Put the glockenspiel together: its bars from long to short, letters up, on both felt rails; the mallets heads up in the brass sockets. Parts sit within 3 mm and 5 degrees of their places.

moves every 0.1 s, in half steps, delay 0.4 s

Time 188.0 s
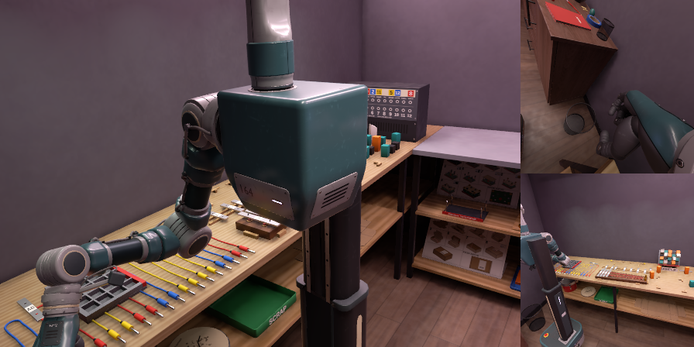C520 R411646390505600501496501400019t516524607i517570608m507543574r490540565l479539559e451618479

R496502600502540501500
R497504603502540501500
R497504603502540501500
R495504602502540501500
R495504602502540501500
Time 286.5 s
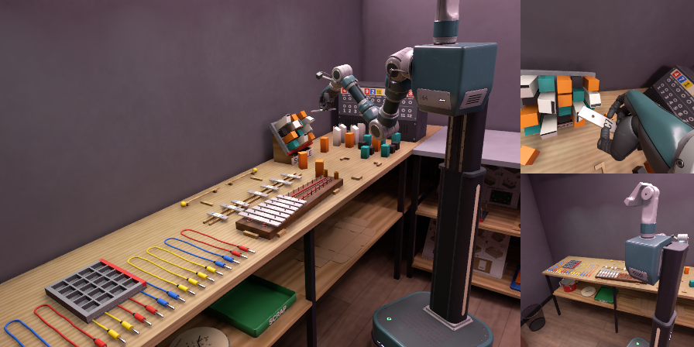C520 R569604750478598496480500598009t518530607i518562608m506545563r490542556l478542551e625612679

B567537483
R499500497 B568537483
B568537483
B568537482
B567537482
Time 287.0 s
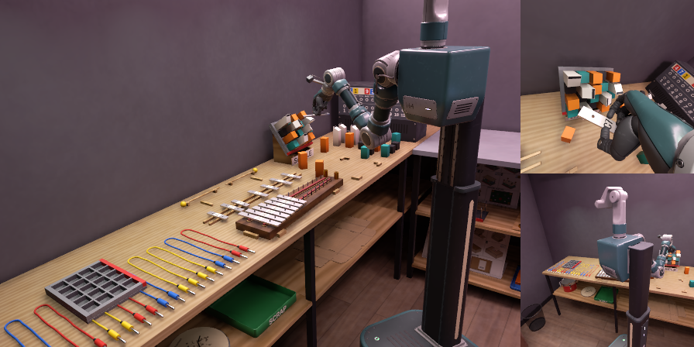C520 R556604723478598497486500599009t518530607i518562608m506545563r490542556l478542551e608612649

B566537483
B565537484
B564536484
B563535484
B561533484
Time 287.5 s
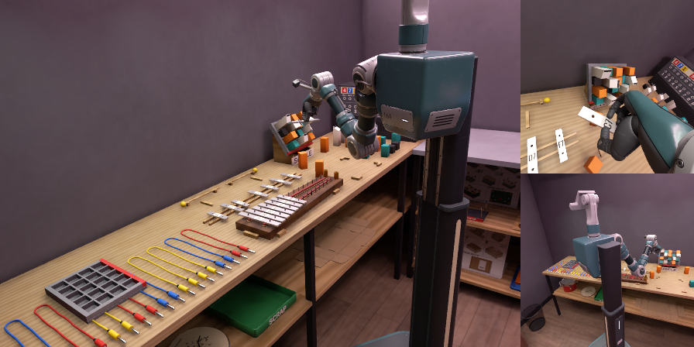C520 R541604697478598499492500600009t518530607i518562608m506545563r490542556l478542551e587612620

B558532485
B555531486
B552529487
B549527487
B545525488
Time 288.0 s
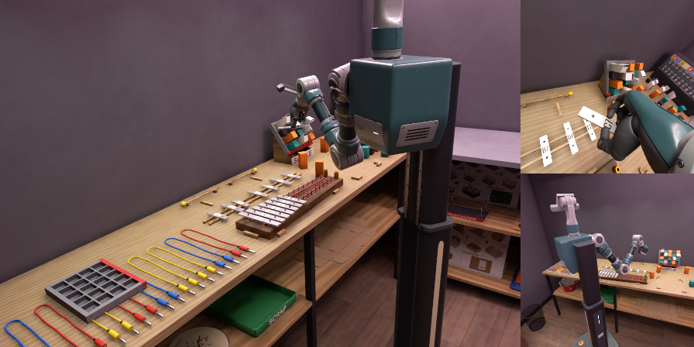C520 R525605673478598500498500600009t518530607i518562608m506545563r490542556l478542551e567612593

B541524489
B537521491
B533519492
B528516493
B524514493
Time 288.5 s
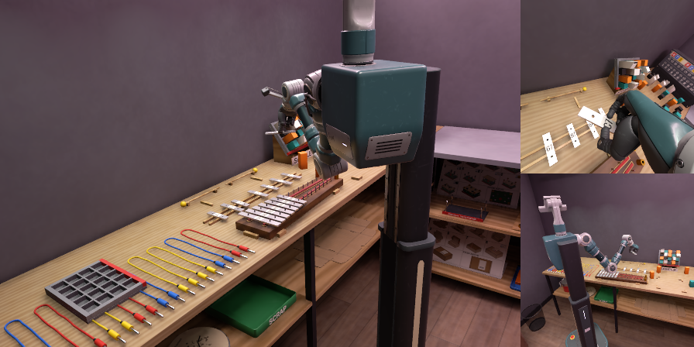C520 R512605655478598501503500600009t518530607i518562608m506545563r490542556l478542551e551612574

B519511495
B515508496
B509505498
B505502499
hold
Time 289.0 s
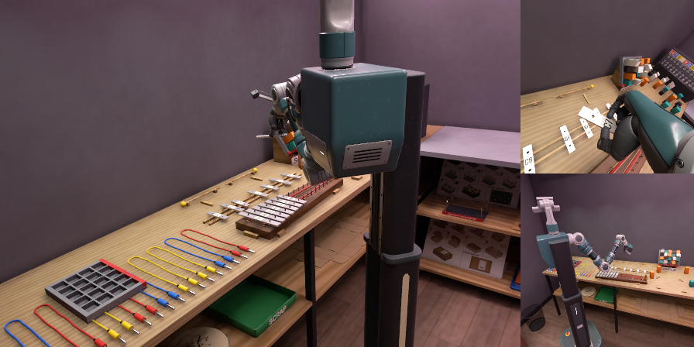C520 R504605645478598501505500600009t518530607i518562608m506545563r490542556l478542551e541612563

hold
hold
hold
hold
hold
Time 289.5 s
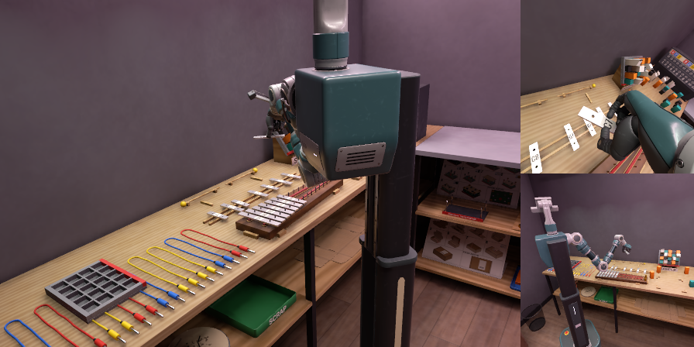C520 R502605644478598501506500600009t518530607i518562608m506545563r490542556l478542551e539612561

hold
R503498492500502500500
R507498488500506500500
R515510476500512500500
R525528465500518500500
R535552451500526500500
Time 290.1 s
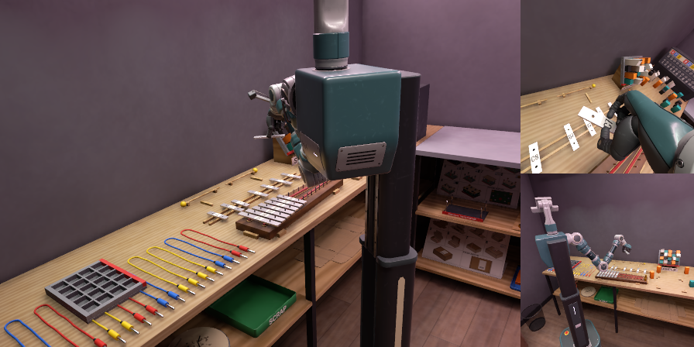C520 R503604644478598501506500600009t518530607i518562608m506545563r490542556l478542551e539612561

R541566445500532500500
R543576439500534500500
R544582437500534500500
R544588437500534500500
R543588439501534498500e501520396
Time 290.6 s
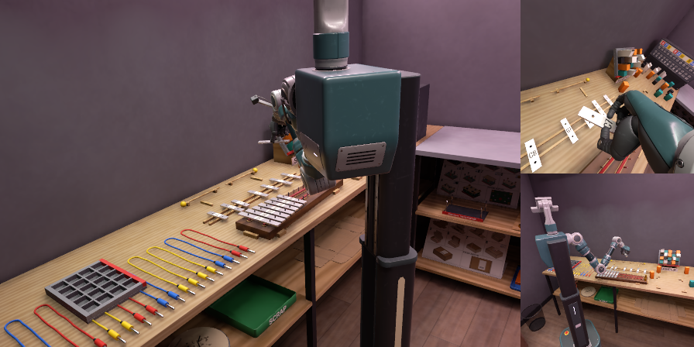C520 R509612636478597505522500598009t518530607i518562608m506545563r490542556l478542551e540620548

R539582446501530498500
R534576453500526500500
R525564465500520500500
R518550474500514500500
R510534484
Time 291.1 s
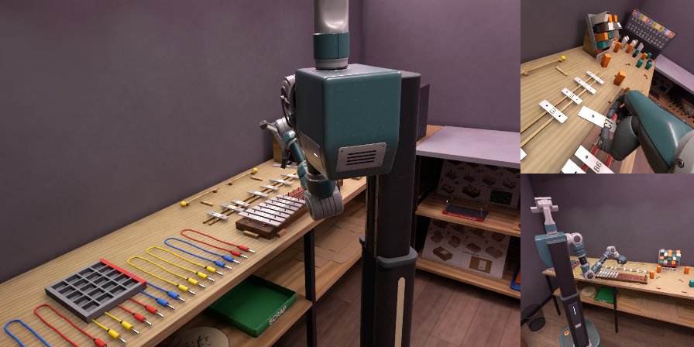C520 R520634621481597512550499587009t518530607i518562608m506545563r490542556l478542551e541626520

R505520493t499505496r500501499
R503510497498502499500
hold
hold
hold
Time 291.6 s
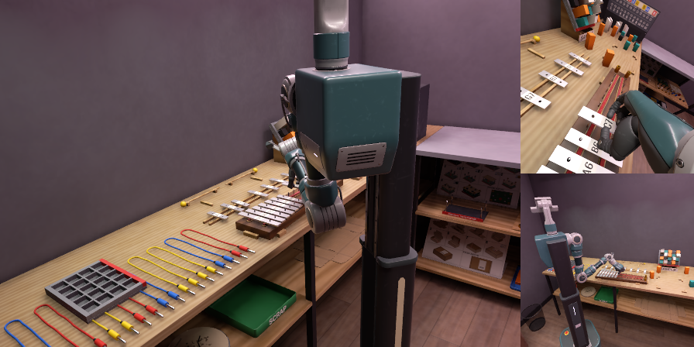C520 R525648614482597514561500579009t518530607i518562608m506545563r490542556l478542551e539627509

hold
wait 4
R499502497504500501500
R497506497
R493512495506500502500
R493516495508500503500
